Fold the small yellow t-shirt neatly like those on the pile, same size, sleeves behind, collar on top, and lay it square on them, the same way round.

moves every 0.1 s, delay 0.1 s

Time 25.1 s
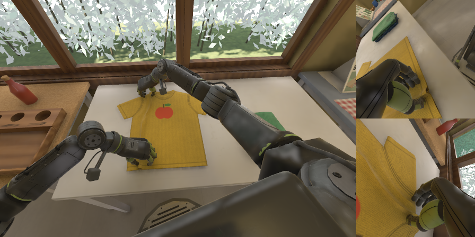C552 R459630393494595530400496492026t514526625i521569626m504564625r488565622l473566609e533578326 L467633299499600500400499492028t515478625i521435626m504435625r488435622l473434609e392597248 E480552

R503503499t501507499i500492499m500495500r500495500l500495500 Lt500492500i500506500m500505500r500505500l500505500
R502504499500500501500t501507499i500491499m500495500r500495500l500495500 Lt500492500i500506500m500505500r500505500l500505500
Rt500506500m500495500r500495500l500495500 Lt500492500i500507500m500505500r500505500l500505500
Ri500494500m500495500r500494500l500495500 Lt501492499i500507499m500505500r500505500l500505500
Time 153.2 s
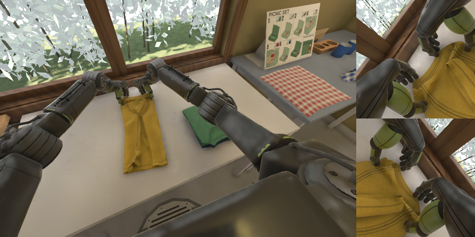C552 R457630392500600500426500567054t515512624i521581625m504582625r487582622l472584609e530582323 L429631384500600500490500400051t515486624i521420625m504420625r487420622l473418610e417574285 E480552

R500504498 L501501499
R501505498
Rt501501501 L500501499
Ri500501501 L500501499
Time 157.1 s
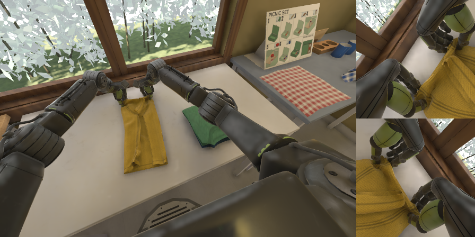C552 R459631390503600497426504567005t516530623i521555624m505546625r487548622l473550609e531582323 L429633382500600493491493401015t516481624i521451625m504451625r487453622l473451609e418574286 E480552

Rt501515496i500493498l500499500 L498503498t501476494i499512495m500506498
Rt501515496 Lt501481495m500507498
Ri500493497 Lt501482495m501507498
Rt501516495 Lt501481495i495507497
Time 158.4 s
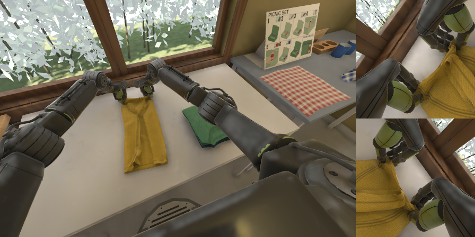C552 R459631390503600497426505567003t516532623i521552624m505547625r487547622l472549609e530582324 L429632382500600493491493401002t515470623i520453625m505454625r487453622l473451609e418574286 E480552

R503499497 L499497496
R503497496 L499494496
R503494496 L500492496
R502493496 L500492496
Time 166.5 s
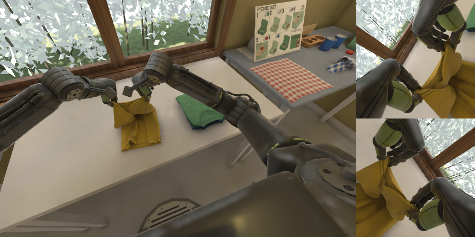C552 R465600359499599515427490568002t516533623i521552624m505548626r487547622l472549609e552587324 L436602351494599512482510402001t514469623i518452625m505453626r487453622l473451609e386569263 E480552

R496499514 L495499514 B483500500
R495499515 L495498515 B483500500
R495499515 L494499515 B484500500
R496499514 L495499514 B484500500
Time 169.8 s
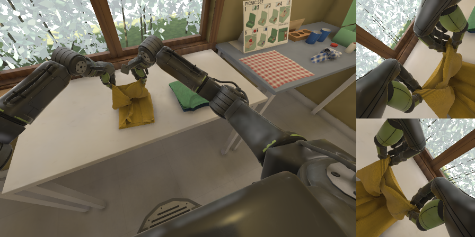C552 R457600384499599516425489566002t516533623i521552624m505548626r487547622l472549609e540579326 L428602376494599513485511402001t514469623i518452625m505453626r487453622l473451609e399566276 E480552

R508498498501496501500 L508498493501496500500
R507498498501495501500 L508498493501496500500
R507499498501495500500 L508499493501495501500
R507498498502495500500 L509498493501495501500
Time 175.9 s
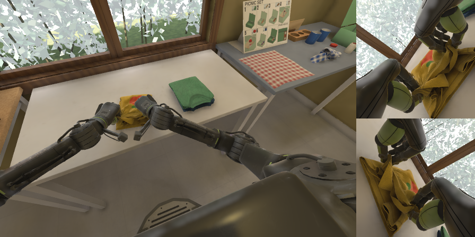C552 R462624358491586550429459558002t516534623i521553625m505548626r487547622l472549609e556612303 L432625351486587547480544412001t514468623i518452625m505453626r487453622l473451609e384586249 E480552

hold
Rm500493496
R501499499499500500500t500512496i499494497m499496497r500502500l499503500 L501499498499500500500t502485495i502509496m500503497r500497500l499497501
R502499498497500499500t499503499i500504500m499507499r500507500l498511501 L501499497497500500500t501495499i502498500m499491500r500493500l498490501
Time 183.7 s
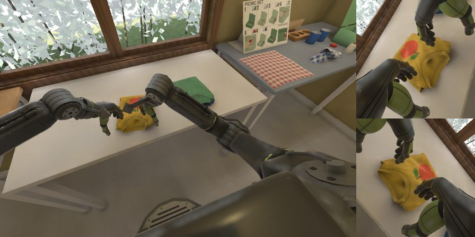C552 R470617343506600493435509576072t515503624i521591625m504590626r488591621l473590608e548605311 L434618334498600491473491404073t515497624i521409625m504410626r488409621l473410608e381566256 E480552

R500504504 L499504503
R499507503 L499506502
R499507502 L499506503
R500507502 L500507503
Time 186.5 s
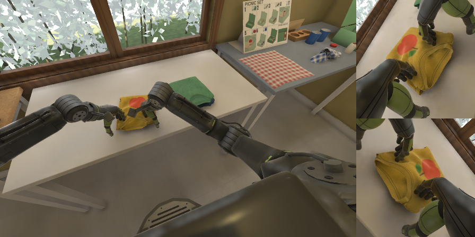C552 R469627348505600493435509576073t515503624i521591625m504591625r488591621l473590608e549607309 L433628339498600491473491404073t515497624i521409625m504410626r488409621l473410608e383570258 E480552

R501502499
R501502499
R502502498m500502501 L501499498
R503502496500499500500 L503500495500499500500i500501500
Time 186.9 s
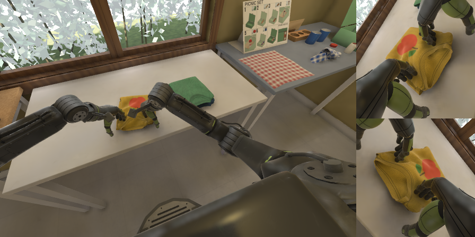C552 R469628348505600494435508576072t515503624i521591625m504590625r488591621l473590608e549608309 L433628339498600491473491404073t515497624i522409625m504410626r488409621l473410608e383570258 E480552

R504502494500498499500 L505500492500498500500i499501500
R504502493499497499500i499499500 L505500491500497500500
R505502492 L504499491
R505502492499498500500m500499500 L504499491500498501500
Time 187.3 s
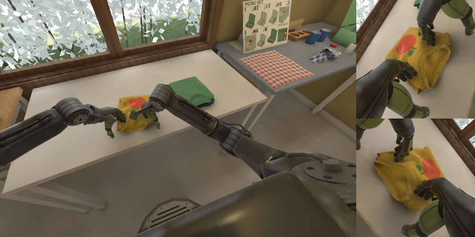C552 R470628346505600495433508574074t515503624i521592625m504593626r488591621l473590608e551608308 L434629336498600492476492403073t515497624i521409625m504410626r488409621l473410608e382571256 E480552

R505502493499497499500m500498500 L505500491500498501500
R505502493499497499500i500498501m500497500 L505500491500498500500
R505502493499498499500 L505499491499497500500
R504502493498498499500m500497500 L505499491i501500500
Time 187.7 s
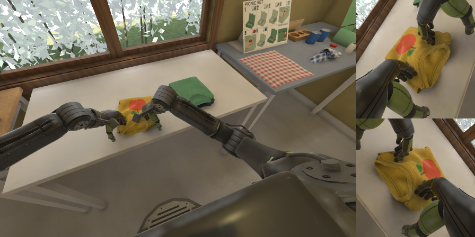C552 R472628344505600495431507572074t515503624i520591625m504593625r488591621l473590608e553609307 L436629332498600492479492403073t515497624i521409625m504410626r488409621l473410608e382572255 E480552

R505502493498497499500 L505500491500498500500
R505502493499497499500i501499500m501497500 L504500491500498500500
R505502493499498499500 L505499491500498500500
R505502493499498499500 L505499492500498500500
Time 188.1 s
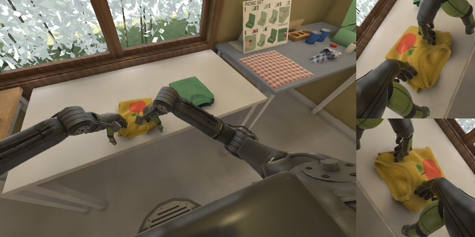C552 R473628342506600495428508569073t515503624i521590626m504591625r488591621l473590608e555609307 L438629329498600492483491402073t515497624i521409625m504410626r488409621l473410608e381572254 E480552

R505502493499498499500m500498501 L505500492500498500500
R505502493499497499500i500499499 L504500491499497500500i500501501
R505502492 L505499491
R504502492i500500499 L505499492500499500500
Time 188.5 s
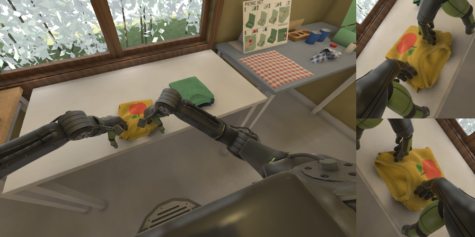C552 R475628339506600495426508567072t515503624i521590626m504591625r488591621l473590608e557610306 L439629325499600492486491401073t515497624i521408625m504410626r488409621l473410608e381573252 E480552

R504502492499499500500 L504500492i500502500
R504502491499498500500 L504500491500499500500
R505502491i500500501 L504500491
R505502492 L504499492
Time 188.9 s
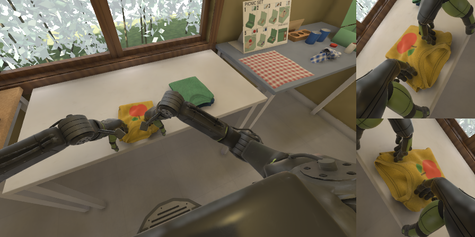C552 R476628337505600495425507566072t515503624i521590625m504590625r488591621l473590608e559610305 L441629322499600492488492401073t515497624i521410626m504410626r488409621l473410608e380574251 E480552

R504502492499499499500 L504499492499499501500
R504502491 L504500491i500501499
R504502491498499499500 L504500491500499500500
R505502492498498499500m500499500 L504500492
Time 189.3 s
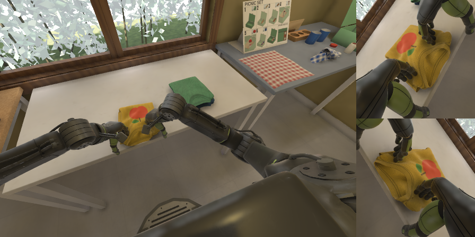C552 R477628334505600496424507565072t515503624i521591626m504590625r488591621l473590608e561611304 L442629319499600491489491401073t515497624i521410626m504410626r488409621l473410608e380574251 E480552

R505502491 L504499492500499500500
R505502491 L505499491i499500500
R504502492499499499500 L504500492
R504502492 L504500492500499500500i500500501
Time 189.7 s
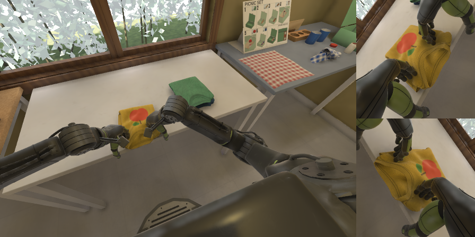C552 R479628331505600495423507564073t515503624i521591626m504591625r488591621l473590608e562612303 L444629315499600492491492401073t515497624i521410625m504410626r488409621l473410608e380575249 E480552

R505502491499499499500m501499500 L504500492
R505502491 L504499492
R504502491499499499500 L504499491499499500500
R504502492 L504500491
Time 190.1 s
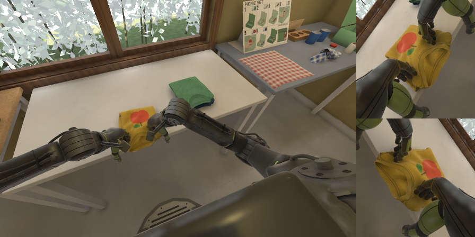C552 R480628328505600495422507563073t515503624i521591626m504591625r488591621l473590608e564612302 L446629312499600492492492401073t515497624i521409626m504410626r488409621l473410608e380576249 E480552

R504502492499498499500m500499501 L505500492500499500500
R504502491 L504500492
R504502493 L503500493
L502499496i500502500
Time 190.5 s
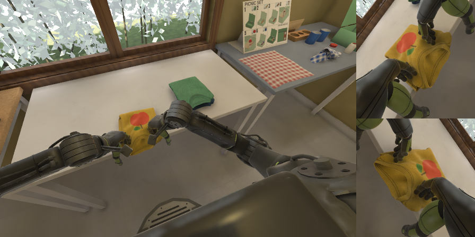C552 R481628325505600495421507561073t515503624i521591626m504591625r488591621l473590608e565613301 L447629309500600492493492401073t515497624i521409626m504410626r488409621l473410608e380577248 E480552

R502502497
hold
hold
Ri500499499
Rm500498500
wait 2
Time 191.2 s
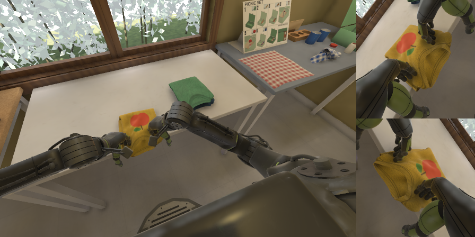C552 R482628324505600495421507561073t515503624i521591625m504591625r488591621l473590608e566613301 L448629308500600492493492401073t515497624i521410626m504410626r488409621l473410608e380577248 E480552

R502504497502500502500i500500501 L501502497505500500500
R504506495505500505500 L501505494510500500500
R505508494506500508500 L501505492512500499500i501500500
R505509494507500509500 L501505493512500499500
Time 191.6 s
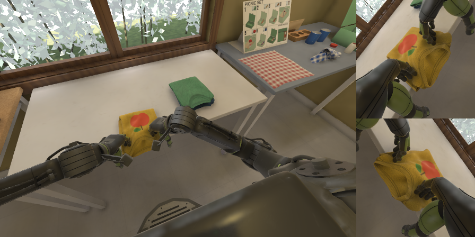C552 R482629324499600501421499561073t515503624i521591625m504591625r488591621l473590608e569614298 L448630307500600501493501400073t515497624i521410625m504410626r488409621l473410608e379579245 E480552

R504509494507500509500 L501505494512499499500
R504509494507500509500 L502505495512499499500
R504509494507500508500i500498500 L502505495513500499500i500501500
R503509494506499508500 L502505495513500499500
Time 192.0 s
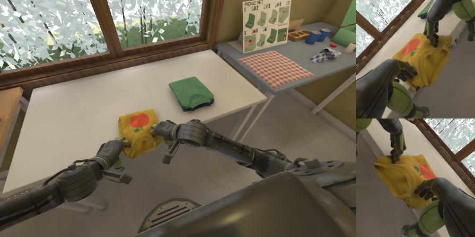C552 R483631322484598513423479560074t515503624i521592625m504592625r488591621l473590608e579616289 L448632305501598520494520402073t515497624i522409625m504410626r488409621l473410608e378584236 E480552

R502509496506499509500m501496501 L501505497512500499500
R502509498507500509500 L500505499512500499500i499501500e501507486
R501509498507500509500m501495501 L499505500512500500500
R501509498507500509500 L499504500513500500500
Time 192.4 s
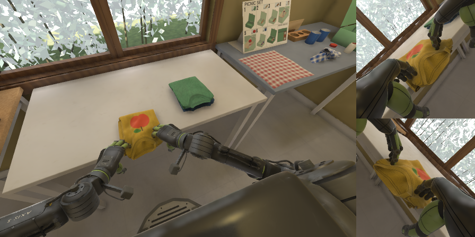C552 R483633322470592524427461556074t515503624i521591625m504592626r488591621l473590608e587616279 L448634305503592539494539408073t515497624i521410625m504410626r488409621l473410608e378588228 E480552

R501509499507500509500i500497500 L500504501513500499500
R500509500506500509500 L500505501512500499500
R499508500506500509500m500495500 L500505501512499499500
R499508500507500509500i501498501 L500505501513499499500
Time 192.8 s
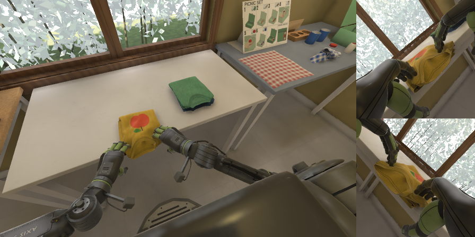C552 R482635322456583534434445551073t515503624i521590625m504591626r488591621l473590608e591617269 L449636306503583555494555417073t515497624i521410625m504410626r488409621l473410608e380592222 E480552

R499509500507500509500 L500505502513500499500i500499500
R499508500507500509500 L499504503512500499500
R498508501507500509500m501496499 L499504503512500499500
R498508501506500508500i500498500 L500504502512500499500e506508499
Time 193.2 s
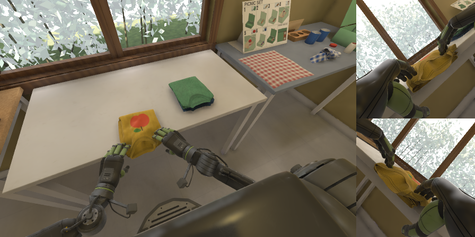C552 R482636323445571544444430544072t515503624i521591626m504590626r488591621l473590608e589620257 L449637307505571570496570429073t515497624i521409625m504410626r488409621l473410608e383596218 E480552

R499506501504500505500 L500503501
Rm500497500 L500501502502500500500
hold
Rm500498500
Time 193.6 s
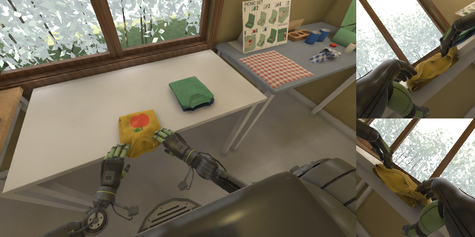C552 R481637323440564548449424539072t515503624i521590626m504590625r488591621l473590608e585622249 L449638308505564576496577436073t515497624i521409625m504410626r488409621l473410608e384598218 E480552

R500503500
hold
Rm500498501 L499500501
L499500502
Ri499498500
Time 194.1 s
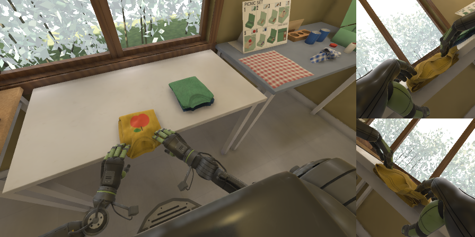C552 R481637323440565548449424539073t515503624i521591625m504591625r488591621l473590608e585622249 L449638308505564576496576436073t515497624i521409625m504410626r488409621l473410608e384598218 E480552

hold
Rm500497500
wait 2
R499498501i500497500 L500496501
R499494501 L499493502
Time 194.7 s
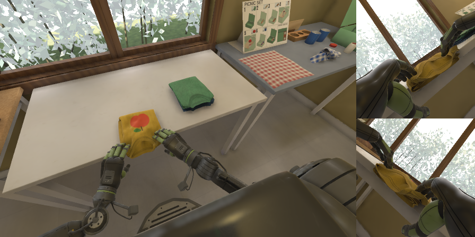C552 R481637323440565548449424539073t515503624i520591625m504591625r488591621l473590608e585622249 L449638308505564576496576436073t515497624i521409625m504410626r488409621l473410608e384598218 E480552

R498492501 L499492502
R498491502i501499500 L499492503
R496494505i501501500m501500500 L498494506
R493497508i500502500m500502500 L497497510
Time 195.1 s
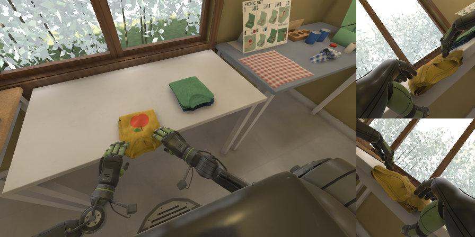C552 R481634323441565547448424540070t515503624i521588625m504588625r488591621l473590608e586621251 L448635309505565576496576436073t515497624i521409625m504410626r488409621l473410608e384597218 E480552

R491499510 L496499512
R492500509 L496500511
R496502506m500501500 L498502507
R499504502 L499504503
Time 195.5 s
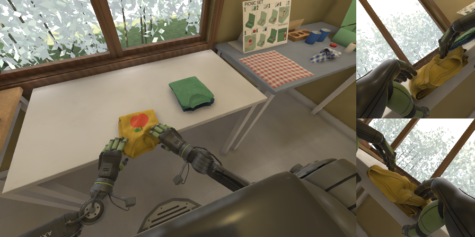C552 R477634327441565547448424540072t515503624i521590625m504590625r488591621l473590608e583623255 L446635313505565576496576436073t515497624i521409625m504410626r488409621l473410608e384597219 E480552

R500506501 L499506501
R500506501 L500506501
R500505501 L500506501
R500506501 L500505501
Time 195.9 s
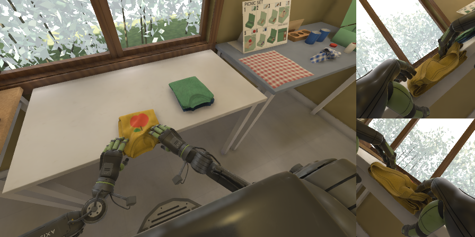C552 R477636328440565547448424540072t515503624i521590625m504591625r488591621l473590608e582623255 L446638314505564576496576436073t515497624i521409625m504410626r488409621l473410608e384598220 E480552

L500503500
Li500501500
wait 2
R500501500t500508500i500490500m500492500r500491500l500493501 L501499500t500491500i500509500m500508500r500509500l500507501
R500500499t500512500i500487500m500488500r500487500 L502498500t500488500i500513500m500512500r500512500
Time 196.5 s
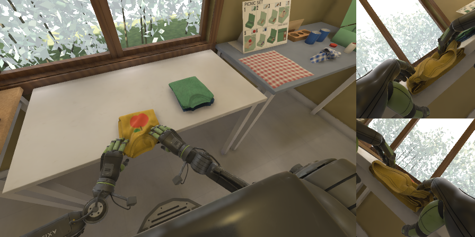C552 R477637328440565547449424540074t515503624i521592625m504592625r488591621l473590608e582623255 L446639314505564576496577436074t515497624i521408625m504409626r488409621l473410608e385599220 E480552

R500499499t500512500i500487500m500488500r500488500l500494500 L502498500t500488500i500513500m500512500r500512500l500506500
R500500498t500504500i500501500m500488500r500495500l500496500 L502498499t500499500i500502500m500501499r500504500l500503500
R501501498t500503500i500503500m500501500r500496500l500496500 L501498499t500493500i500505500m500502499r500503500l500504500
R501501498t500502500 L501499499t500497500i500505500m500505499r500502500
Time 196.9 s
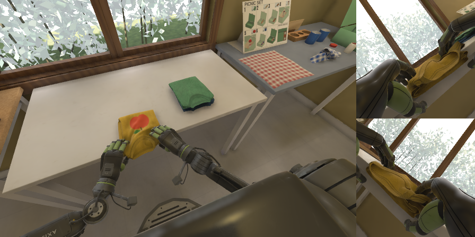C552 R477636327440565548449424539054t515515624i521584625m504584626r488580622l473582609e582623254 L447638314505564576496577436053t515486624i521417625m504419626r488421622l473418609e385599220 E480552

R500500498t500499500i500499500m500499499r500499500l500501500 L502498500i500505500m500505500l500503500
R499499498t500503499i500495500m500495499l500502500 L502498499i500505500m500504500
R500498498t500502500m500495500r500497500l500499500 L502498499i500505500
R500498498i500495500m500495500 L501498499t500496500i500503500r500503500l500503500
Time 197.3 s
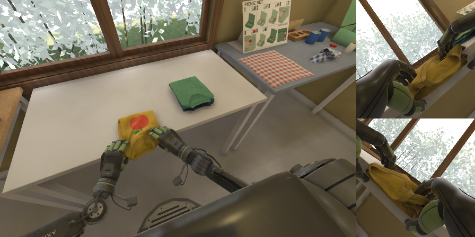C552 R477636326441565547449424540055t515515624i521586625m504585625r487579622l473581609e582623254 L447637313505564576496577436047t515483624i521419625m504422625r488423622l472421609e385599220 E480552

R500498498i500495500m500495500 L502497499t500487498i500506499m500503499
R500498499i500495500m500495500 Lt501482496i500509499m500505499r500504500l500503500
R500499499i500495500m500495500 Lt501487497i500508499r500503500l500503500
Ri500499500m500499500r500499500l500499500 Lt500497500i500505500m500504500r500504500l500504500
